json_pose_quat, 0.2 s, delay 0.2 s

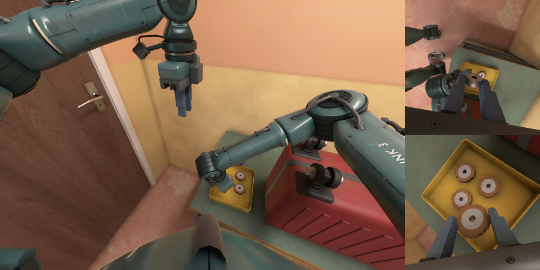R 414 -79 101, 35 -36 -86, -84 -53 -12, 47. L 434 61 408, 1 1 -100, 95 -31 0, 22. Base. Head 2 41. Camera 114 3 591, 76 3 -65, 3 -100 0
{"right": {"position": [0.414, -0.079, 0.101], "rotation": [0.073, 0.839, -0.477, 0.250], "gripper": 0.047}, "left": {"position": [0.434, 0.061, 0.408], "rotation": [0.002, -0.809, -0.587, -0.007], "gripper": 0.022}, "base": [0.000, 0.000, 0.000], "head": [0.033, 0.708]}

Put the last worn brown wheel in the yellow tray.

{"right": {"position": [0.415, -0.083, 0.038], "rotation": [0.127, 0.853, -0.439, 0.254], "gripper": 0.037}, "left": {"gripper": 0.000}}
